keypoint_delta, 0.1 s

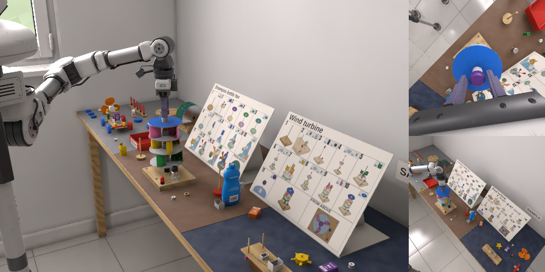R -137 449 1429, 0 100 0, 0 0 100, 42. Base. Camera 698, 0 35 94, 100 0 0

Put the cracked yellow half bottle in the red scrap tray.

R500492501 B500500500
